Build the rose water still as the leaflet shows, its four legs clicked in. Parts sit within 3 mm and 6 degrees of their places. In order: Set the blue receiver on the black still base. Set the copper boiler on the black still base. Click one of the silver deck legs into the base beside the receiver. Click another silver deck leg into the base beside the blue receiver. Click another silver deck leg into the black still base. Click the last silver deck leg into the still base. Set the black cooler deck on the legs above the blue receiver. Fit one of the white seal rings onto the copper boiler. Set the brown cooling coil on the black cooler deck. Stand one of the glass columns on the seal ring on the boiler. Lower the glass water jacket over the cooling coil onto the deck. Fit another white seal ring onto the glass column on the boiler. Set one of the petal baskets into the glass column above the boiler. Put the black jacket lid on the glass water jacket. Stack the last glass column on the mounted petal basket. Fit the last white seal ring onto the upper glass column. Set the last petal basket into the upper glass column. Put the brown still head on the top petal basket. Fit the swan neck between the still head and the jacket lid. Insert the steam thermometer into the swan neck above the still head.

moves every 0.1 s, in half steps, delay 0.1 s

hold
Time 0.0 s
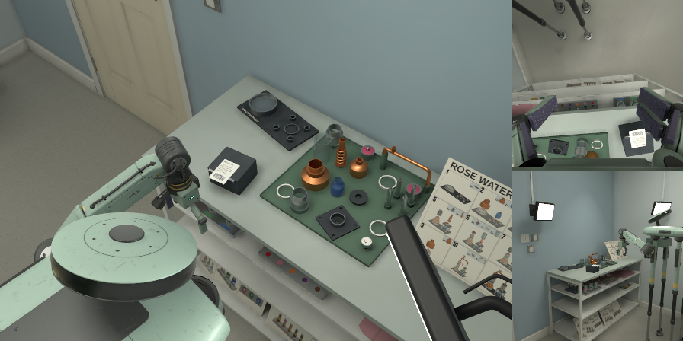C548 R435809485500600500434500575120e365784441

Re501514510
Re502532524
Re504536530
hold
hold
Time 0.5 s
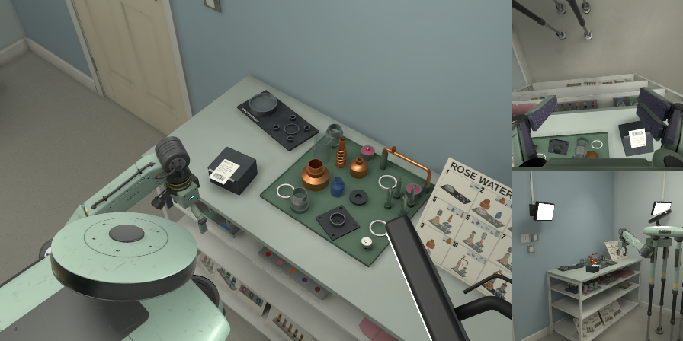C548 R435809485500600500434500575120e365789445

hold
B501501500
B503504500
B507509500
B511515500
B516520500
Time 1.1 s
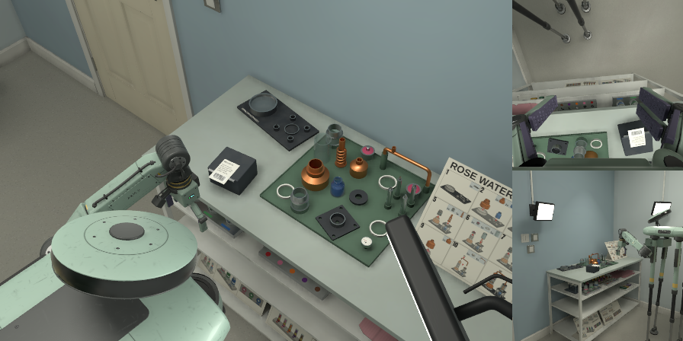C548 R435809487500600500434500575120e365789448

B519525500
B522529499
B524532499
B527535500
B530538500
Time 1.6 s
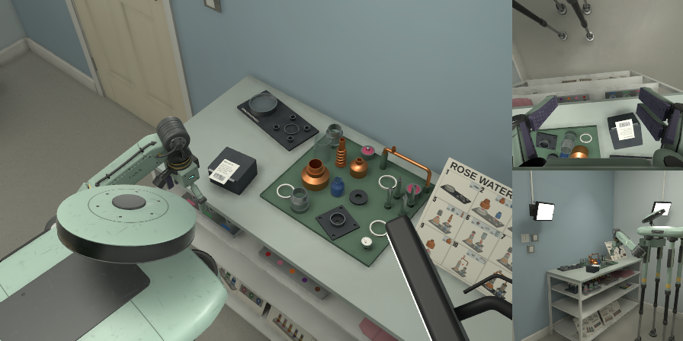C548 R434809504500600500434500575120e364789465

B532541499
B532542499
B533543500
B532542500
B533542500
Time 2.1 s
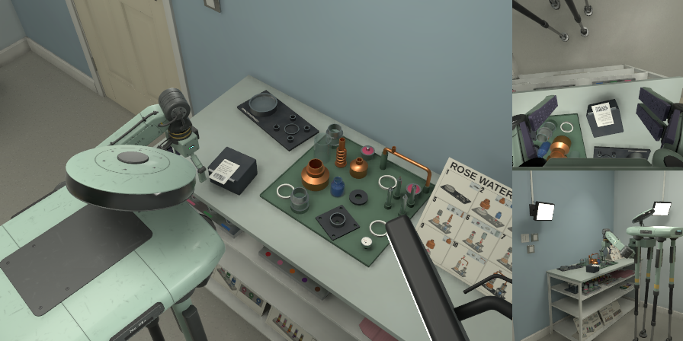C548 R432809535500600500434500575120e362789499

B532541499
B530539499
B528537499
B525533500
B523530500
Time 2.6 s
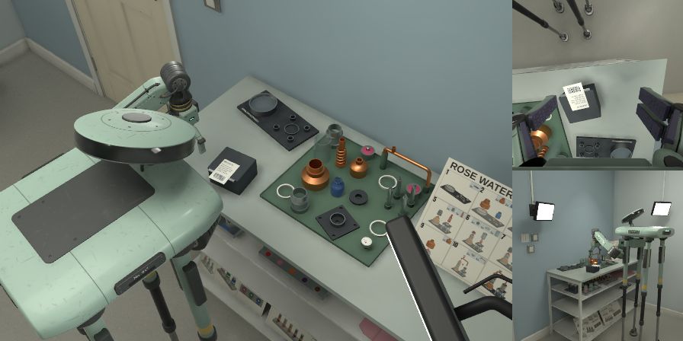C548 R431809560500600500434500575120e361789521

B520526500
B516521500
B512516500
B509512500
B506507500
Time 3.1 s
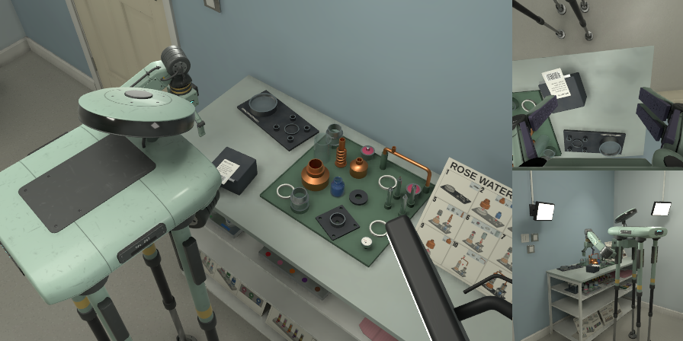C548 R430809577500600500434500575120e360789539

hold
hold
hold
hold
hold
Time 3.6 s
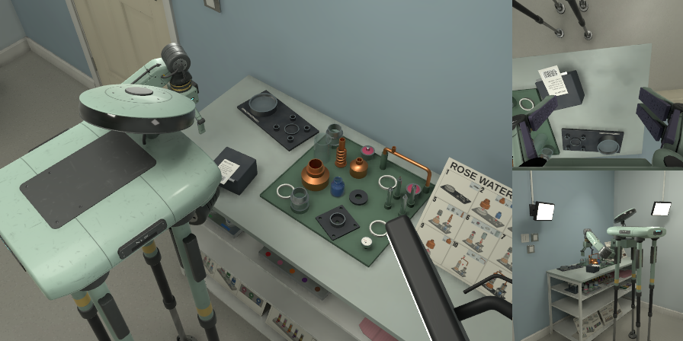C548 R430809578500600500434500575120e360789539

hold
R520504493500500500460e506474496
R543508485500500500460e509448489
R567512478500500500460e519426491
R582514473500500500460e531430510
R594516470500500498460
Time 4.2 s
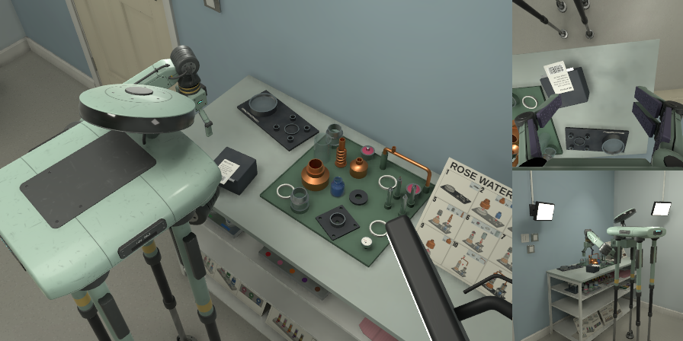C548 R438810575500600500434500575107e362779538

R598518468500500498460e548476561
R600518467500500498460e557480570
R600518467500500498464e567494582
R600518465e575490577
R600518465e585494577
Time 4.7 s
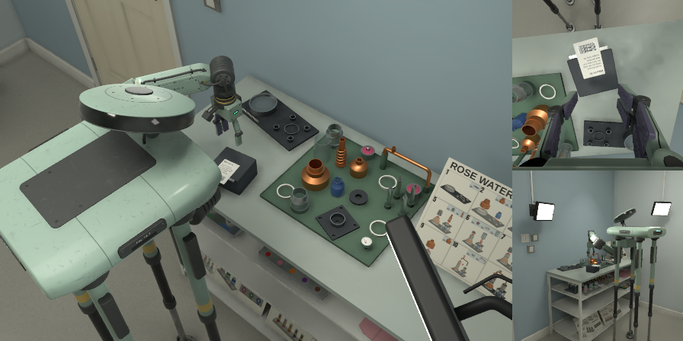C548 R467816566499600500434499575057e381770558

R602518465e598510586
R602518467e603510577
R604518467e613514571
R600518467e612512557
R600518465e618522552
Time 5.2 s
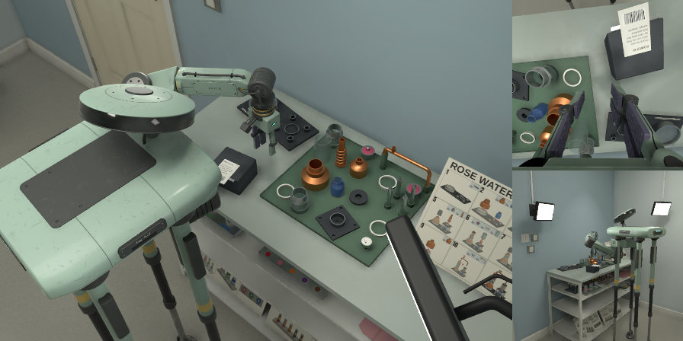C548 R491820558499600500434499575044e404771575

R600518465e619514538
R600518467e612500521
R602518467e617510516
R602518467e619526512
R600518467
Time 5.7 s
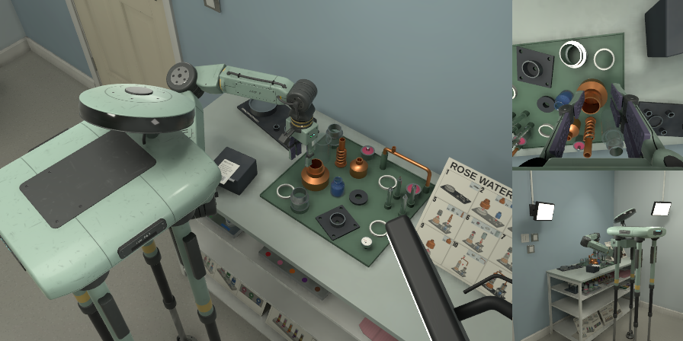C548 R521825548499600500434500575044e443775584

R594520468
R582524473
R561530480
R535532490
R516520497
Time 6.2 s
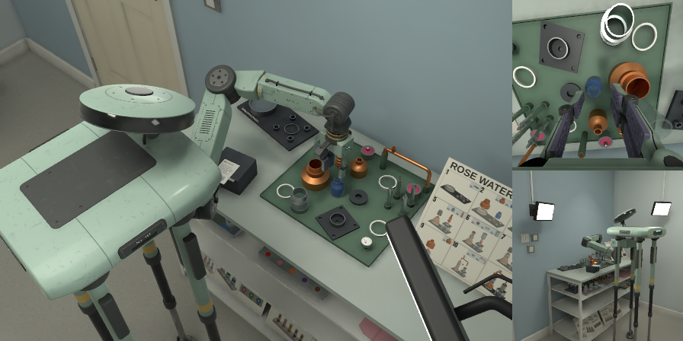C548 R542832540499600500434500575044e463778582

hold
hold
hold
R500516502e496502502
R500532504e498508504
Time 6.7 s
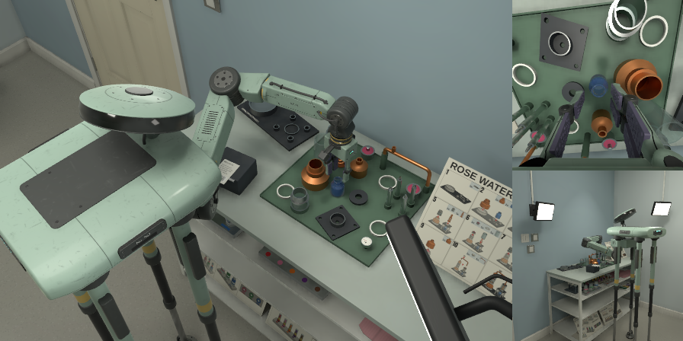C548 R543834540500600500434500575044e463779582

R498536504
R500530502
R500520500
hold
hold
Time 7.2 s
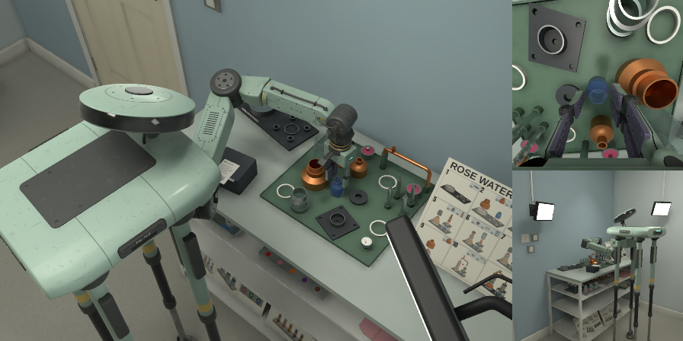C548 R543842541500600500434500575044e463782583

hold
R500500500500500500474
hold
hold
hold
hold
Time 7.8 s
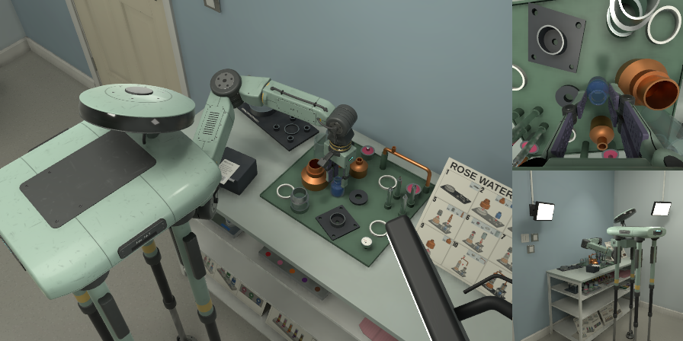C548 R543842541500600500434500575029e463782583

hold
hold
hold
hold
hold
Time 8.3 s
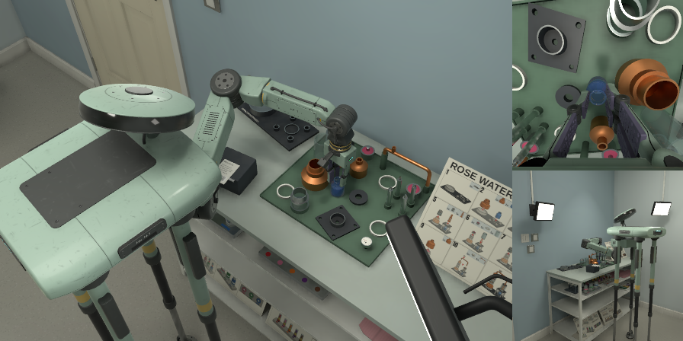C548 R543842541500600500434500575026e463782583

R500490500
R500474500
R500448500
R500424502e495464488
R494408506e491454485
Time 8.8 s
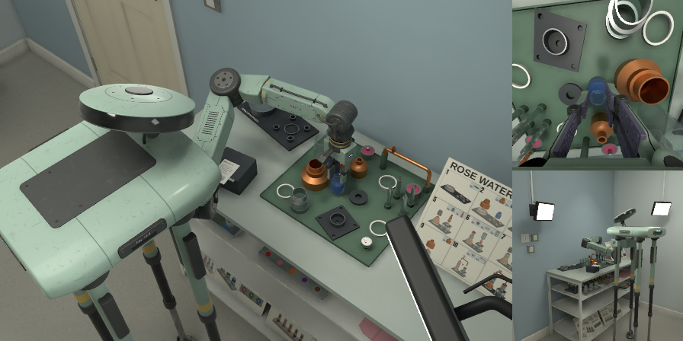C548 R543834541500600500434500575026e463777582

R487402515e483458487
R472412532e466470496
R451436555e440484506
R437472574e423502515
R431502581e417520519
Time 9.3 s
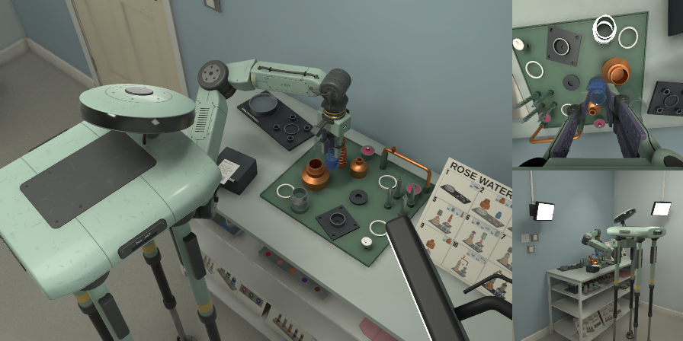C548 R535812550501600500434501575026e450771582

R431520583e417528517
R437532584e423532513
R446536590e433534510
R456536595e447536509
R464538601e456534507
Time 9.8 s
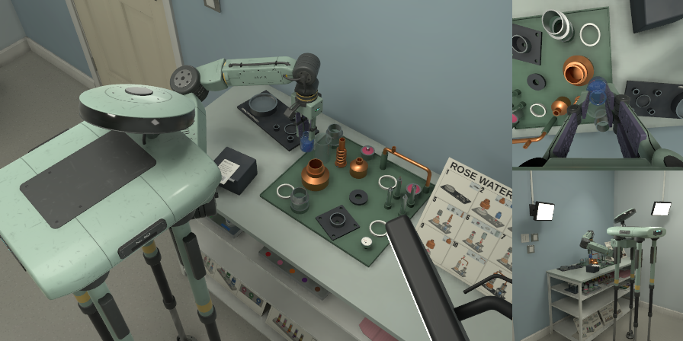C548 R519819574500600500434501575026e430781586

R474536600e468528504
R481536601
R487534601
R488536599
R490538593e504522506
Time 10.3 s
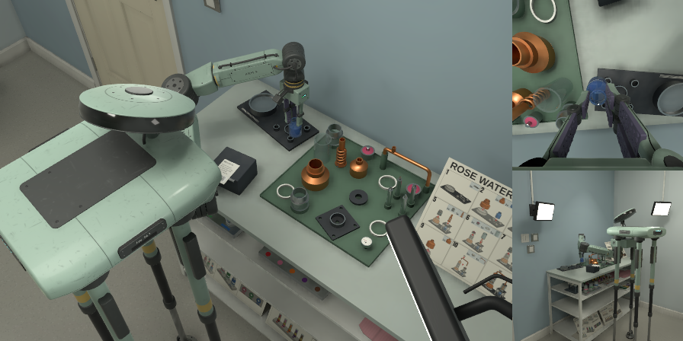C548 R513828598500600499434501575026e426787587

R494538569e502518504
R498536538e502518504
R501528516e500510502
R500514504
hold
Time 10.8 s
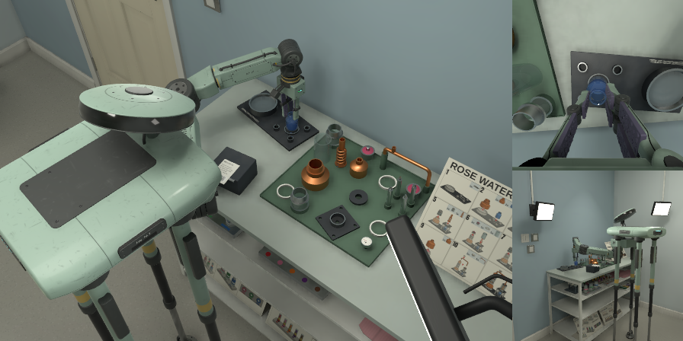C548 R511838614500600500434500575026e426792588

hold
hold
R500502500
R500504500
R500506500
R500508500
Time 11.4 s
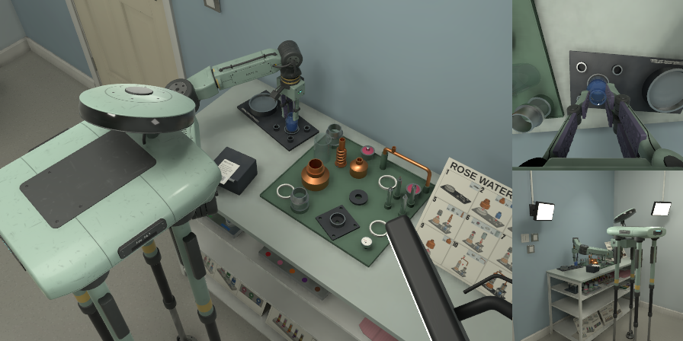C548 R511838614500600500434500575026e426793588

R500508500
R500508500
R500508500
R500508500
R500508500
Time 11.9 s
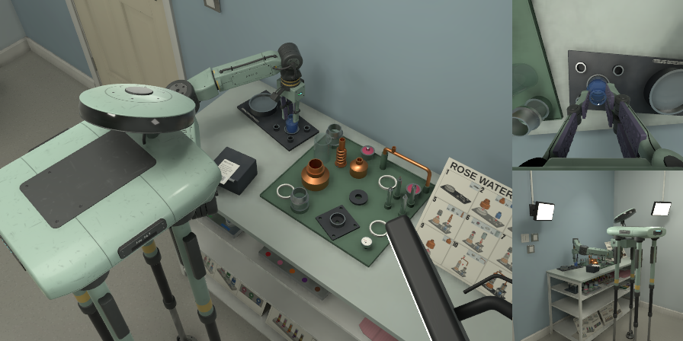C548 R511841614500600500434500575026e426794588

hold
R500500500
hold
hold
hold
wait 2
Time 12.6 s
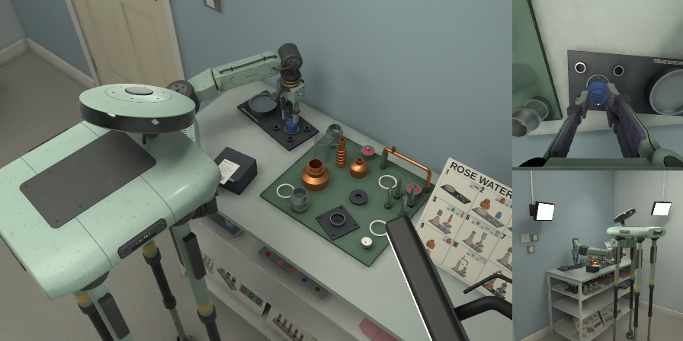C548 R511841614500600500434500575026e426794588

R500500500500500500516
hold
hold
hold
hold
hold
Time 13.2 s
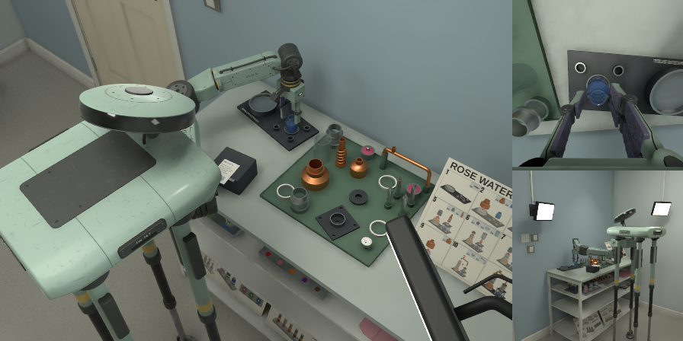C548 R511841614500600500434500575042e426794588

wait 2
R502478496500500500520
R503456490
R510448463
R518454431e508472495
R526470406e508474495
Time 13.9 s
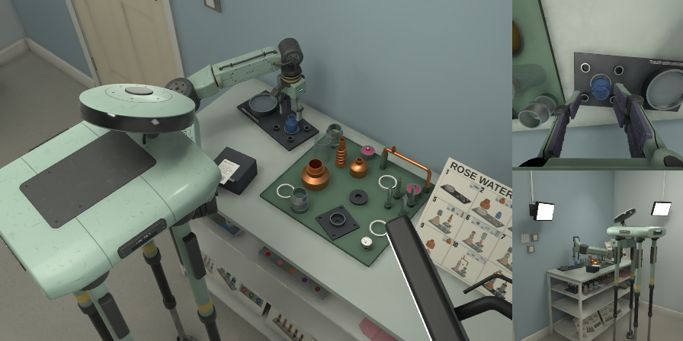C548 R513832608500600500434500575062e427789588

R528486400e514486499
R529496394e520490501
R529498394e526488500
R529498392e534488500
R529498394e538488500
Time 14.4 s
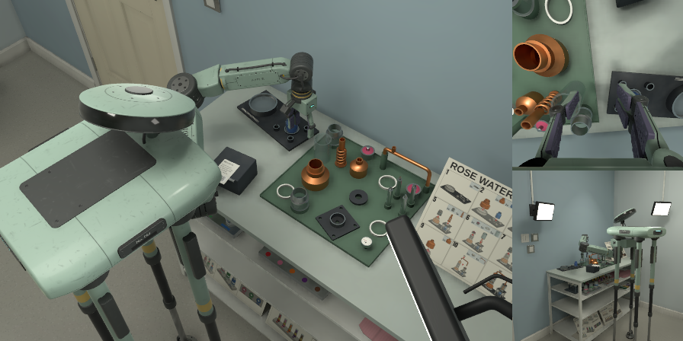C548 R520829580500600501434500575062e433785587

R527498398e542486497
R524498406e544484495
R519500425e538486496
R515500447
R508500471
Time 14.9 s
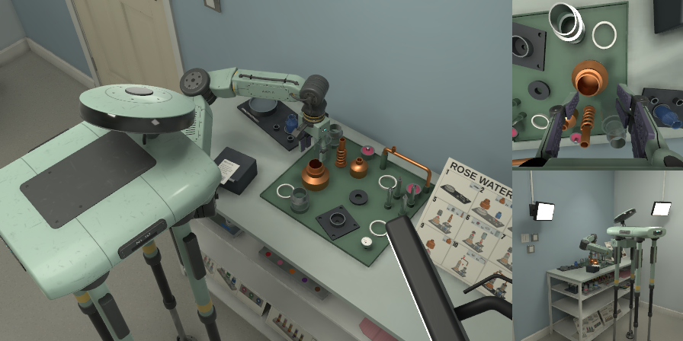C548 R526829557500600501434499575062e442782586

hold
hold
R500500500
R500502500
R500510500
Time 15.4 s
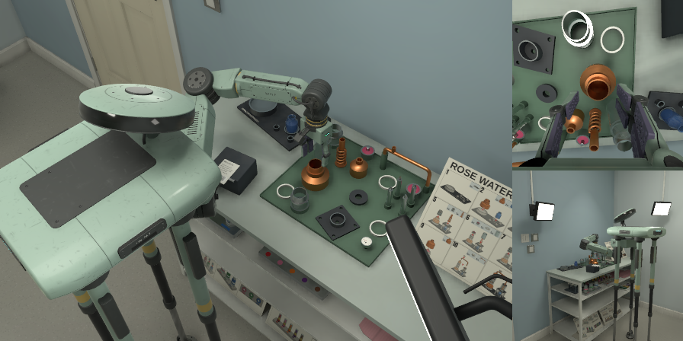C548 R527828554500600500434500575062e444781586

R500522500
R500534500
R500538502
R500532502
R500524500
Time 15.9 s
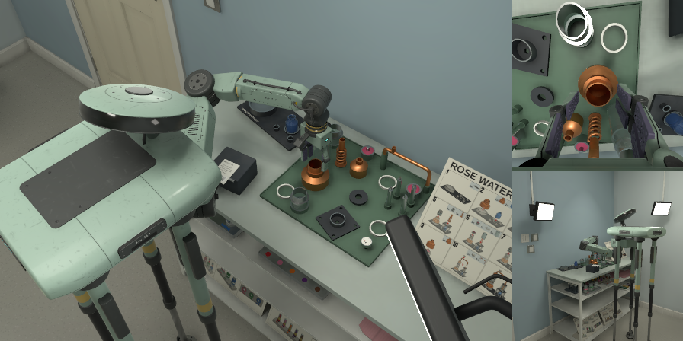C548 R527836554500600500434500575062e443786587

R500512498
hold
hold
hold
R500500502500500500474
hold
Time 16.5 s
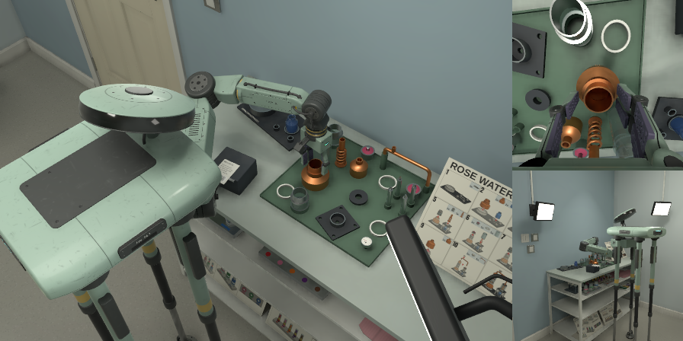C548 R527838554500600500434500575062e444786588

hold
hold
hold
hold
hold
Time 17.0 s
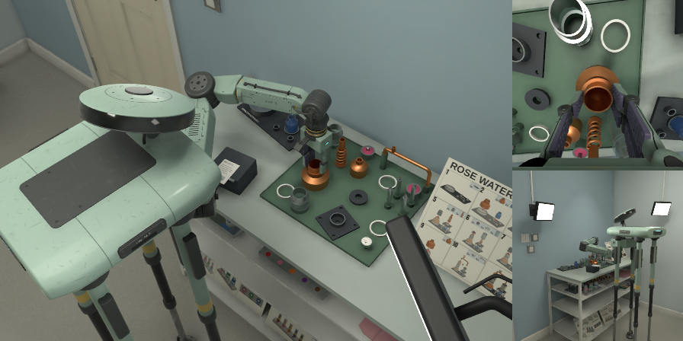C548 R527838554500600500434500575046e443787588

hold
hold
hold
R498492500
R494478504
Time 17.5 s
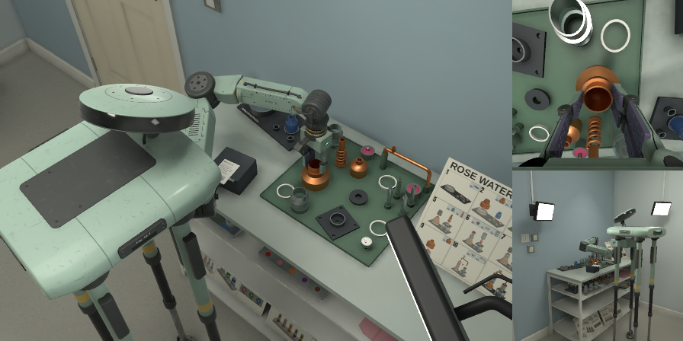C548 R527838554500600500434500575046e443786588

R477468520e472482496
R452470539
R432478557
R420486567
R416490572e405512488
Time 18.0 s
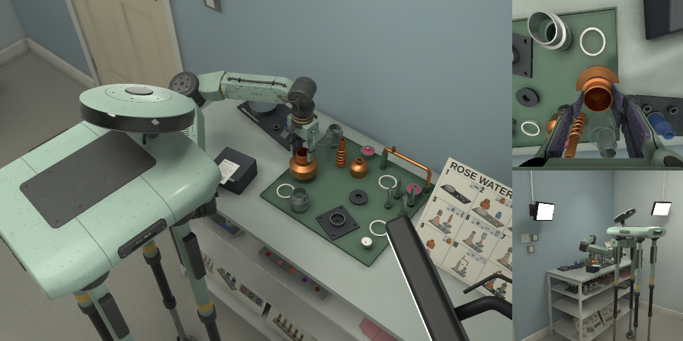C548 R515832563501600500434500575046e432785587

R417492576e404490476
R423490581e412478470
R429490587e428488473
R442490590e449508483
R448490598e465510488
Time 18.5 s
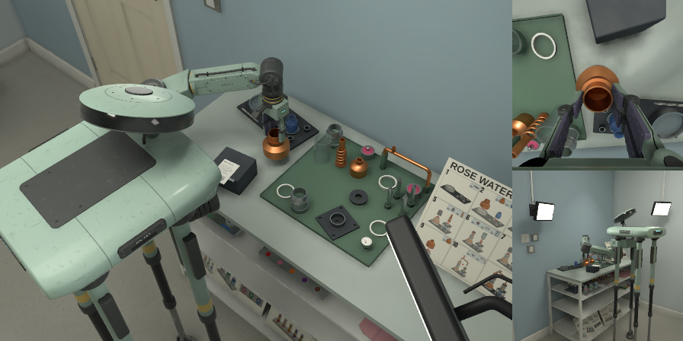C548 R495830585500600500434501575046e407785582

R458492601e479490487
R469492606e495474490
R479488610e512480499
R489488611e527494510
R499492608e541500517
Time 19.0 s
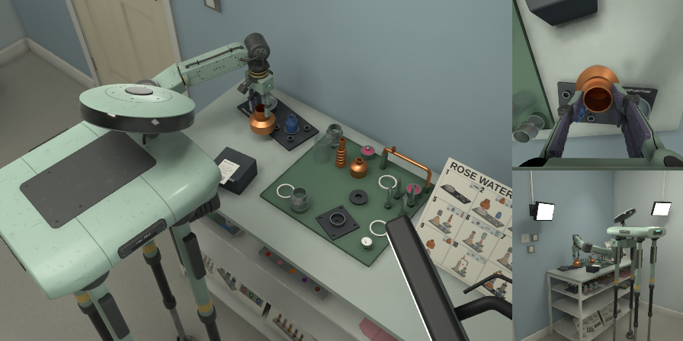C548 R486827613500600499434501575046e403784579

R505492612e553500521
R507494606e562502522
R508498598e563504520
R509506574e551506515
R507520544
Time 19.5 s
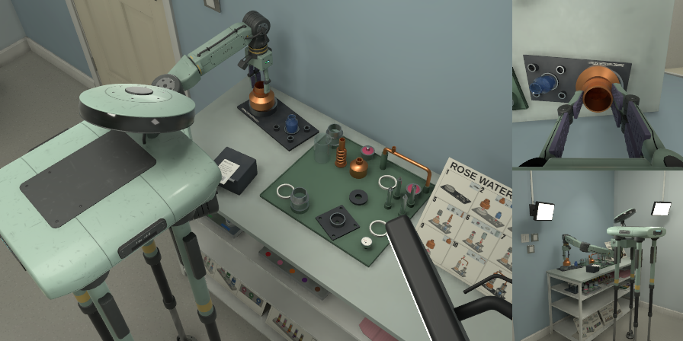C548 R486827642500600499434501575046e417784585

R505522520
hold
R502500500
hold
hold
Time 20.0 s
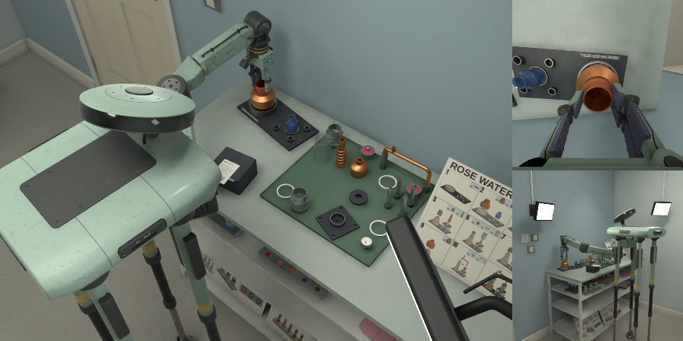C548 R487830646500600500434500575046e421787586

hold
R500500500
R500504500
R500508500
R500510498
R500510498
R500510500
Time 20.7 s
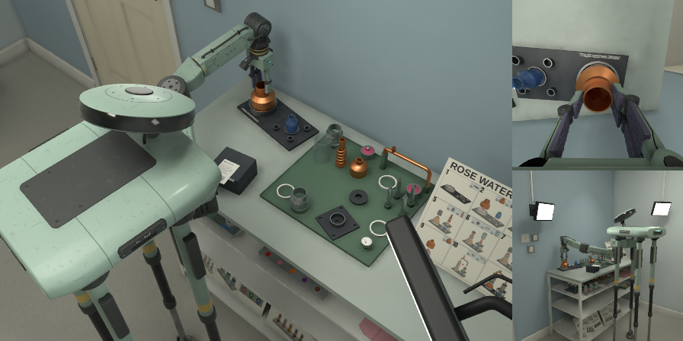C548 R487832646500600500434500575046e421788586

R500510500
R500506500
R500498500
hold
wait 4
R500500500500500500514
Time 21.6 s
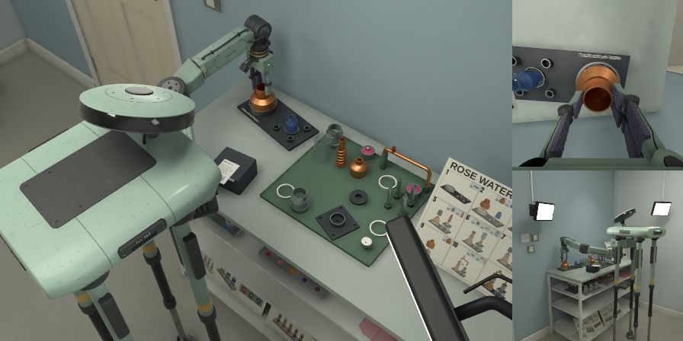C548 R487834646500600500434500575046e420789586

hold
hold
hold
hold
hold
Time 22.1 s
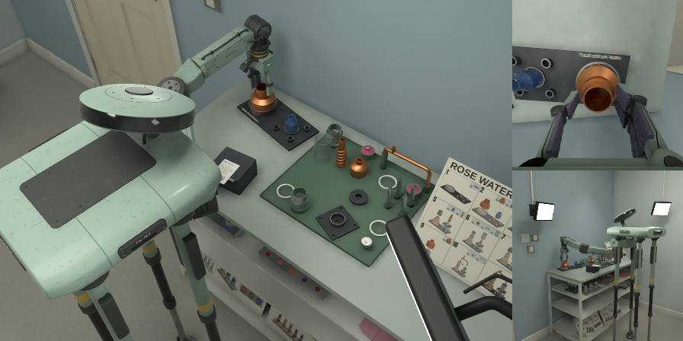C548 R487834646500600500434500575060e420789586

R500478500
R502454498
R517436483
R534432464
R552448442e520466495
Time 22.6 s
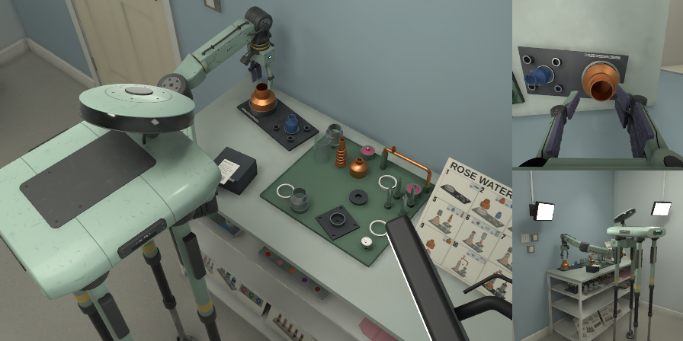C548 R489823643500600500434500575060e422785586

R565468428e518474495
R571488421e520486499
R573500421e526494502
R573504419e528496502
R573506419e534496502
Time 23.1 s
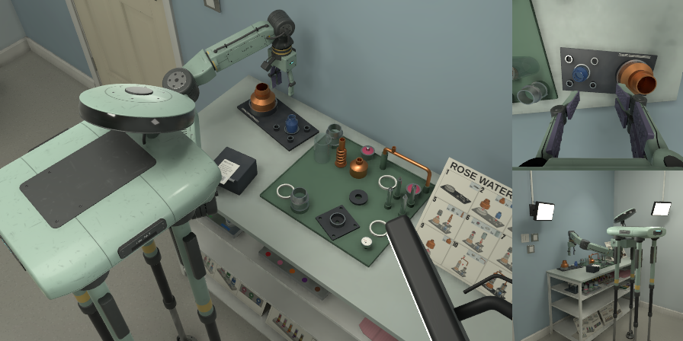C548 R507818623500600501434499575060e428779585

R573506419e538496502
R573508421e544496501
R575508417e550496501
R573506419e554496498
R573506421e558496496
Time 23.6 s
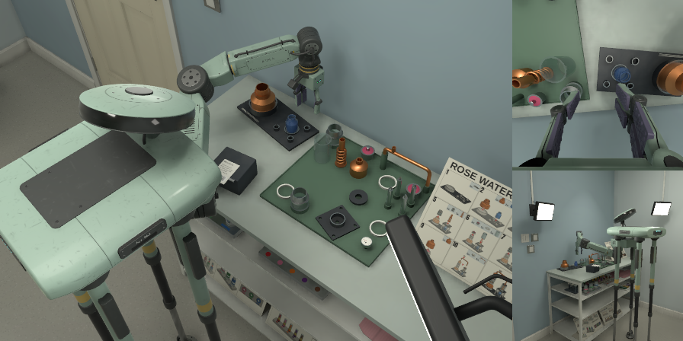C548 R527820601500600500434500575060e439778585

R571508421e562496494
R573506419e568498492
R573506419e569498487
R573506419e571496483
R573506419e573496479
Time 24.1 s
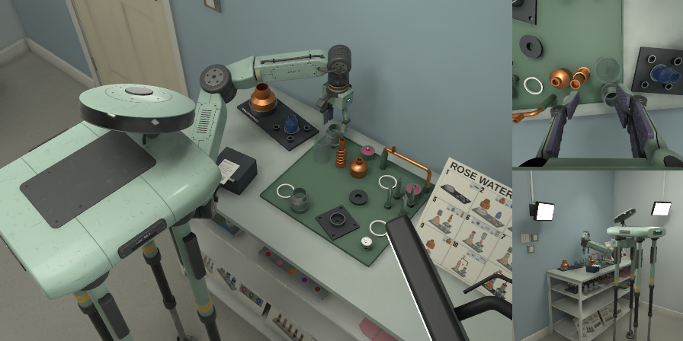C548 R549822577500600500434500575060e460777582

R573506419e577498475
R573508421e576500471
R573508421e576502467
R571506419e576504463
R571506419e577504457
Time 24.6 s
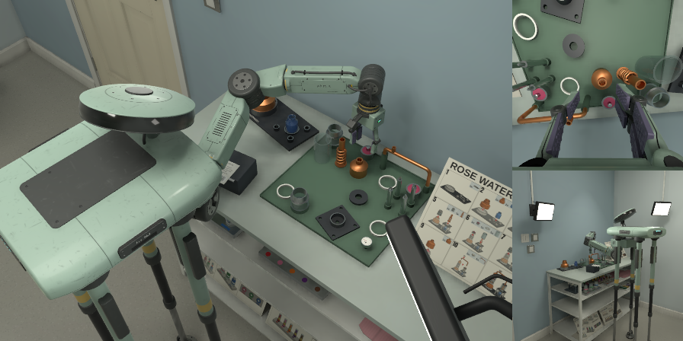C548 R569823555500600500434500575060e482777573

R571508423e575504451
R571508423e577504445
R564506430e565506448
R552504440
R536504462
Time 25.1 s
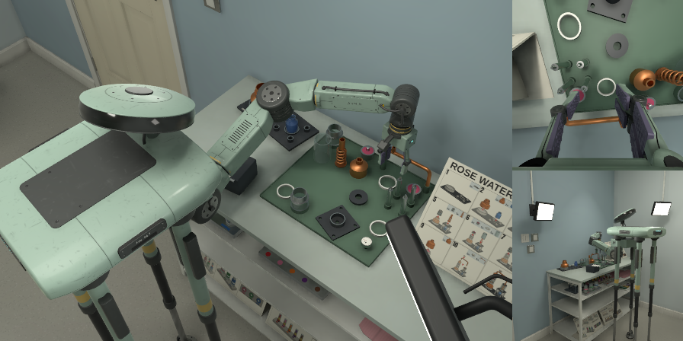C548 R586825535499600500434500575060e500778559

R519502481
hold
hold
R500514500500502500470
R502530500
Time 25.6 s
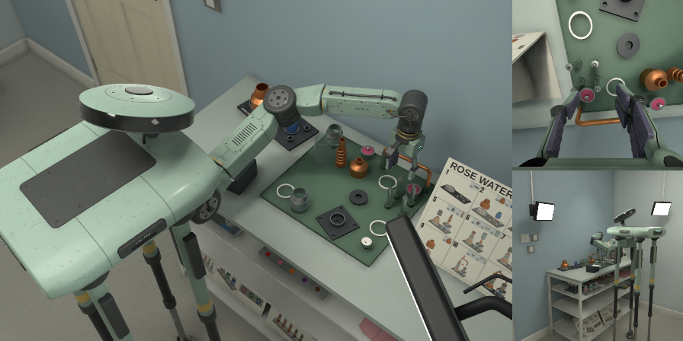C548 R589826533500600500434500575060e503780557

R502546500
R500554502e495520512
R500546500
R500532500
R500516500
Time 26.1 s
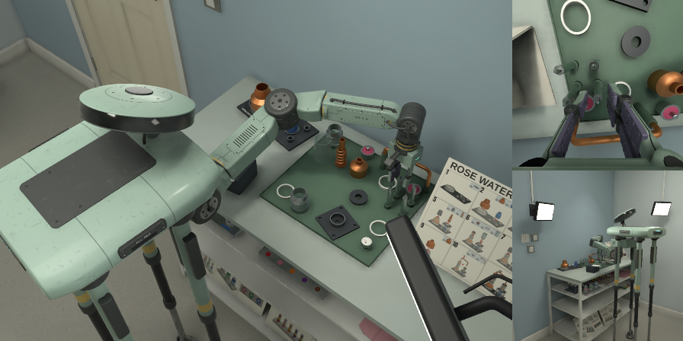C548 R589838533500600500434500575030e503785559

R500504500
R500500500
hold
R500500500500500500470
hold
hold
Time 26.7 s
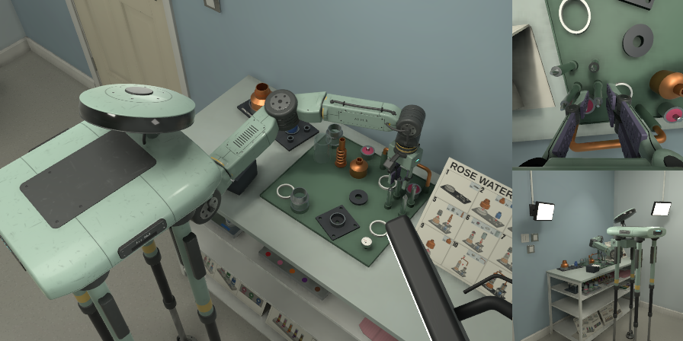C548 R589839533500600500434500575029e503785560

hold
hold
hold
hold
hold
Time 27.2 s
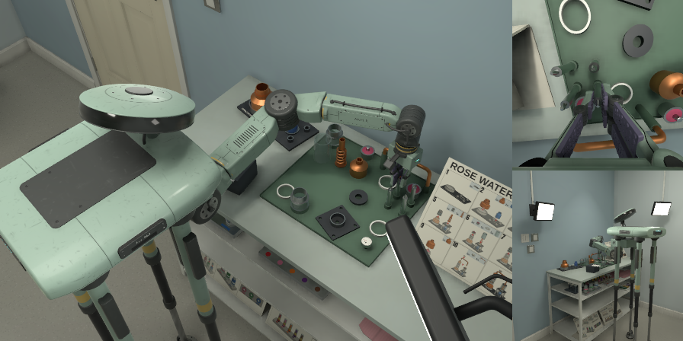C548 R589839533500600500434500575012e503785560

R500496500
R500482500
R500464500
R498440504
R493426512e491462491
